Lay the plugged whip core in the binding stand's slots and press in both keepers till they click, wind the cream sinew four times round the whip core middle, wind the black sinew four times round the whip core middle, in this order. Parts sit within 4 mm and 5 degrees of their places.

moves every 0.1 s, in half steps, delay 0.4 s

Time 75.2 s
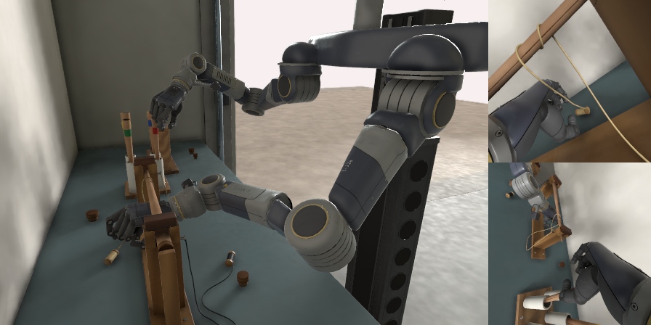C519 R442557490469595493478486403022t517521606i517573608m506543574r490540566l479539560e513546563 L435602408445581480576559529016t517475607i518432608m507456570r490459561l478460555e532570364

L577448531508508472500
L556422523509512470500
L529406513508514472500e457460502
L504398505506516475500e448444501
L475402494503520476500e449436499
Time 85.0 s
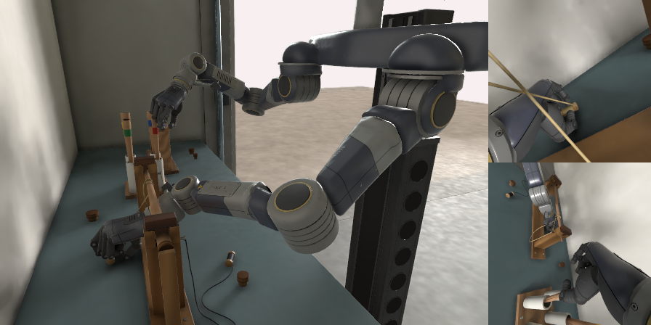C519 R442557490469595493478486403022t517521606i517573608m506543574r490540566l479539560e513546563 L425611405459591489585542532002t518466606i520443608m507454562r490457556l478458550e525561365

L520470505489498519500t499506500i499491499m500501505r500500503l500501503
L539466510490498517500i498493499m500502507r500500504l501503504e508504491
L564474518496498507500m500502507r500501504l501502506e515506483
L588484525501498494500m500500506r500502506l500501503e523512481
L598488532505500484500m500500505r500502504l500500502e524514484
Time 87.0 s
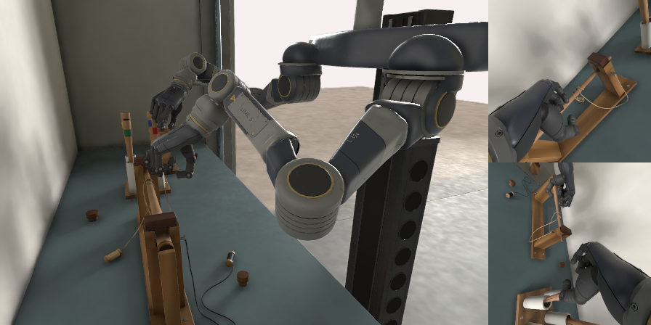C519 R442557490469595493478486403022t517521606i517573608m506543574r490540566l479539560e513546563 L457567418490600498599510506015t517474606i518432607m507457574r490459566l479461559e524549356

L435572472501516487500
L458592481500510488500
L482608491502504489500
L498610496501500491500
L504604498500500493500
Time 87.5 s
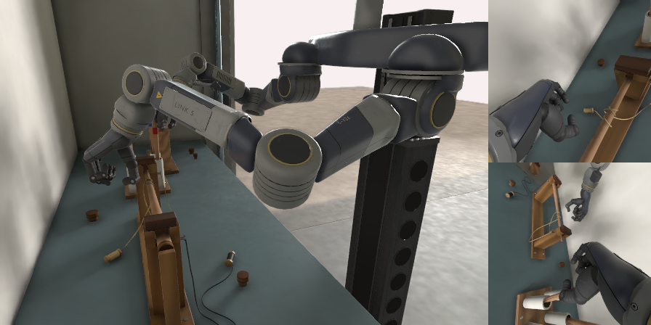C519 R441557490469595494478486403022t517521606i517573608m506543574r490540566l479539560e513546563 L431570408509600499598491484015t517474606i518432607m507457574r490459566l479461559e516540364

L504588500500500496500
L504566500500500496500
L504542500
L503518499
hold
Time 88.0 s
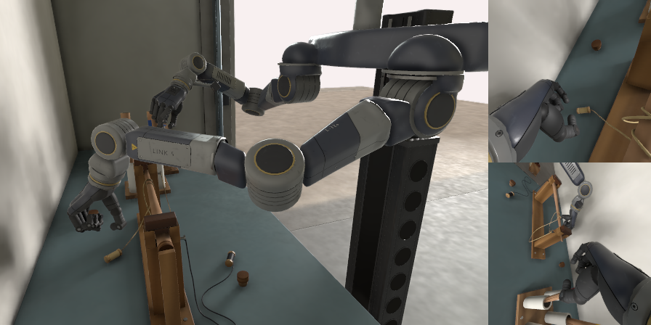C519 R442557490469595493478486403022t517521606i517573608m506543574r490540566l479539560e513546563 L426596406519598500596481479015t517474606i518432607m507457574r490459566l479461559e514548373

hold
L507508504504506498500t500496500i500504500
L511520509507512497500i500505500
L509526508507514497500t500496500
L506526501505514496500i501505500
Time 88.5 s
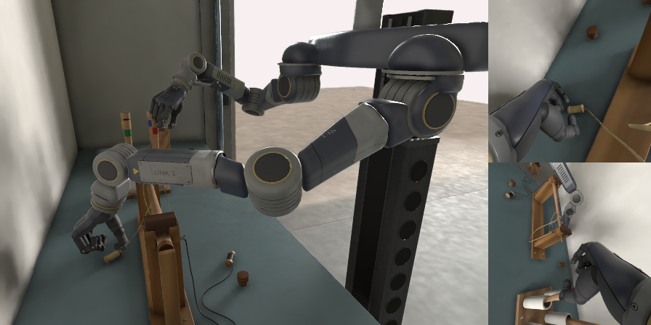C519 R442557490469595493478486403022t517521606i517573608m506543574r490540566l479539560e513546563 L426607406521598501595479478015t517474606i518432607m507457574r490459566l479461559e514551376

L503518499t501498500i501505500
Lt500498500i500505500
L505504499t500497500i500504500
Lt500497500i500504500
Lt500501500i500501500
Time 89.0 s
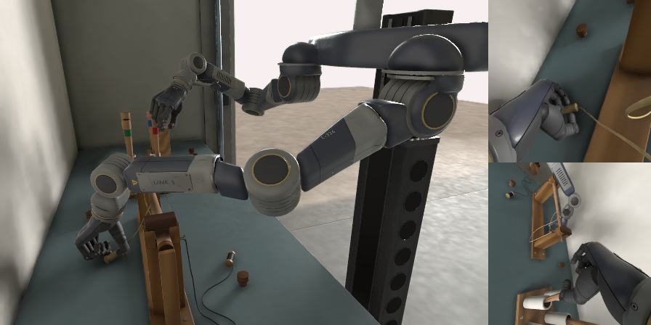C519 R442557490469595493478486403022t517521606i517573608m506543574r490540566l479539560e513546563 L427612408524597503592478468008t517470606i518437608m507457574r490459566l479461559e514553378

Lt501498498i501503498m500500499r500500499l500500499
Lt501494497i501506497m500500497r500500497l500500497
Lt501491496i501508496
Lm500500497r500500497l501500497
Lt500492497i502509496m500500497r500500497l501499498
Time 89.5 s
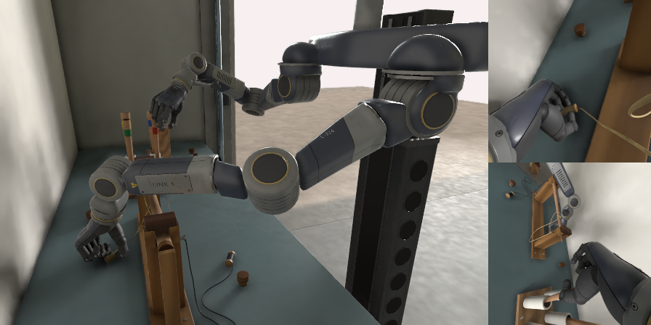C519 R442557490469595493478486403022t517521606i517573608m506543574r490540566l479539560e513546563 L427613408524597503592478467004t517468606i518442608m507457574r490459566l479461559e514553379

Lm500500497l501499498
Lm500500497r500500497l500500498
Lm500500497l500500498
Lt500492496m500500497r500499497l500500498
hold
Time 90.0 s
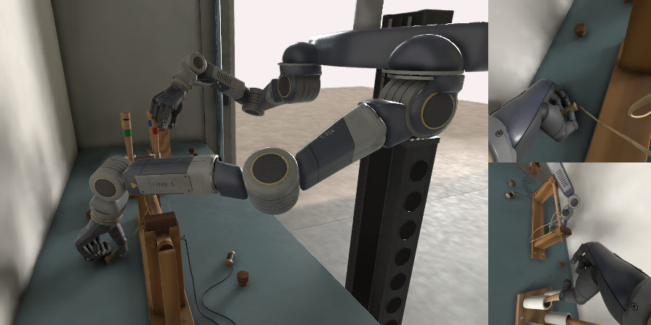C519 R442557490469595493478486403022t517521606i517573608m506543574r490540566l479539560e513546563 L427613408524597503592478467002t518466605i518442607m507456570r490460562l479461556e514553379

L504504498m500500497r500499498l500499498
L494502494500498504500
L481500489498494511500m500499498r499499498
L472498485497490512500e495490504
L464494483497488517500e492486505
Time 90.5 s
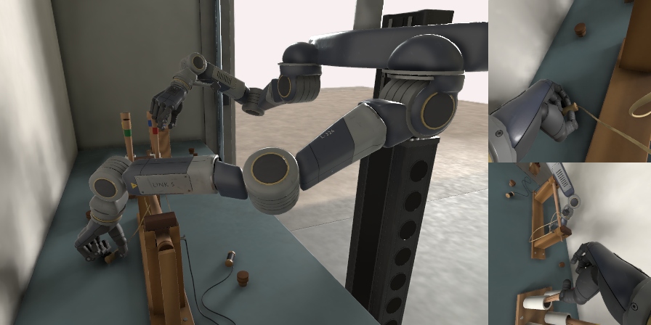C519 R442557490469595493478486403022t517521606i517573608m506543574r490540566l479539560e513546563 L427613408524597503592478467001t518466606i519443608m507456566r490459558l479460553e514553379

L454490479496486521500e495490509
L448486478494484525500
L444482477494480529500
L445474475494478529500
L465456481496478521500
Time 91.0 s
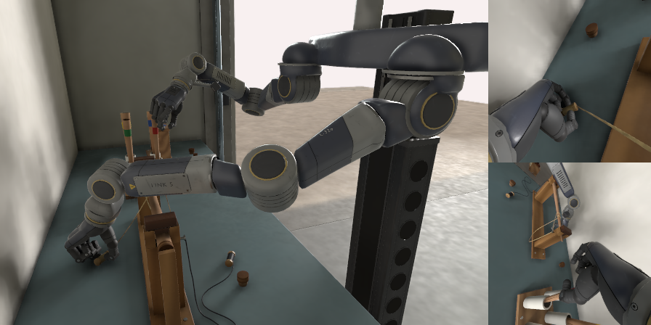C519 R441557490469595493478486403022t517521606i517573608m506543574r490540566l479539560e513546563 L420612405515599503595487473002t518466606i519443608m507455563r490458556l478459551e513551379

L486434492501480514500
L507414497502482501500
L521400501502484492500
L528394508503486488500e491448485
L531394510504488486500e490442489
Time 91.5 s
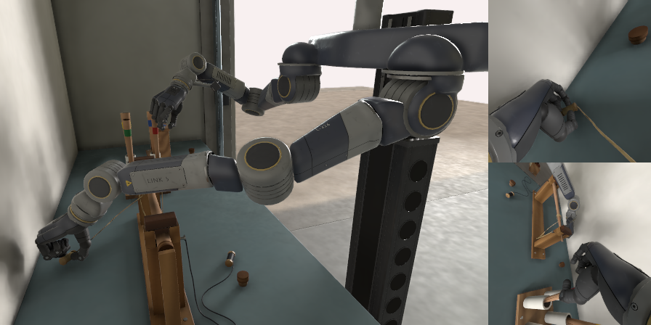C519 R441557490469595493478486403022t517521606i517573608m506543574r490540566l479539560e513546563 L405606399492600498599508492002t518466606i519443608m507455563r490458556l478459551e511549381

L532394513503488488500
L537398516502490492500
L540398520501492498500
L545402523501492503500
L558412528501494505500e508472475
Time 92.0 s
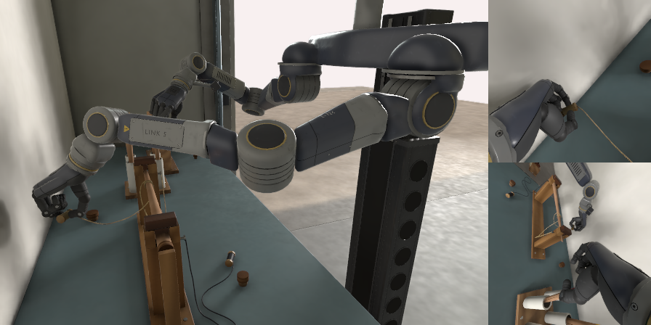C519 R442557490469595493478486403022t517521606i517573608m506543574r490540566l479539560e513546563 L409580400497600500600503507002t518466606i519443608m507455563r490458556l478459551e511538374

L573428533500496507500e514480466
L587448537499498509500e519494462
L597466541499500509500e519506465
L602480541499502509500t500493497i501510494r500499500l500499500e516510470
L604492540502504508500e516516474
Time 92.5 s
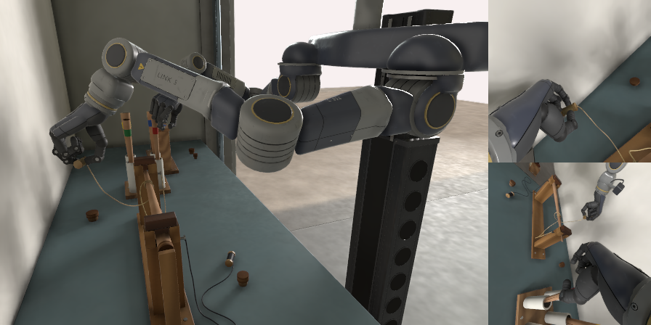C519 R441557490469595493478486403022t517521606i517573608m506543574r490540566l479539560e513546563 L420553407497600501599503515002t518466606i519443608m507455563r490458556l478459551e511529369

L605502539502504508500e514520481
L604508538501504510500e513516482
L604524538499502509500
L600538536499498509500
L588558533500496512500
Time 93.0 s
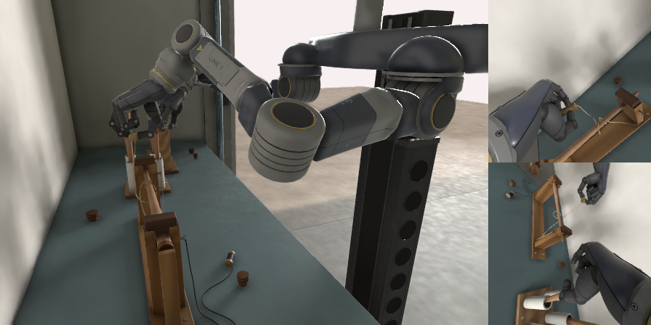C519 R442557490469595493478486403022t517521606i517573608m506543574r490540566l479539560e513546563 L446545417487599500598513515002t518466606i518443608m507455563r490457556l478458551e516530360

L574576529500492512500e501542514
L557590521498488511500e500542516
L539600512498486511500e504546516
L522606506499484509500e507550516
L509606501498484511500e508550517
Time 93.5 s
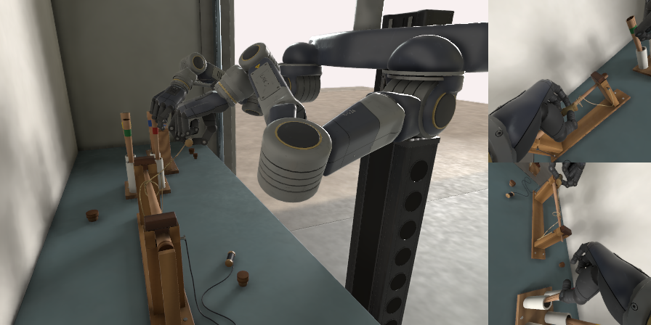C519 R442557490469595493478486403022t517521606i517573608m506543574r490540566l479539560e513546563 L471553427475597500596524516002t518466606i518443608m507455563r490457556l478458551e519537358

L493604493497484512500e511546516
L477600488495484511500e512540512
L456586480495486511500e510528506
L436570470497488512500e509516501
L421546461495494511500e505500491
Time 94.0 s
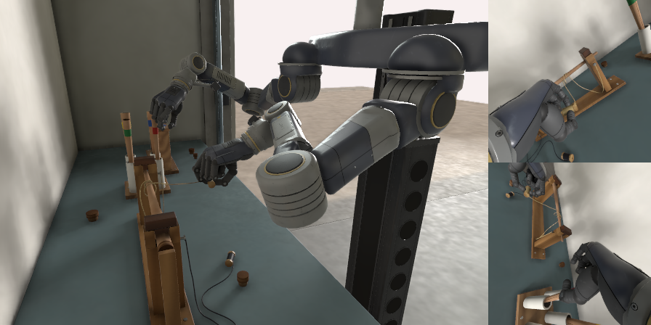C519 R442557490469595493478486403022t517521606i517573608m506543574r490540566l479539560e513546563 L480580430465594494589535528002t518466606i518443608m507455563r490457556l478458551e520550363

L411524457495498511500e501488487
L405508456495500511500e497484489
L403502455495500511500e495482492
L403500455496502510500e495484497
L406502459498504508500e493486500
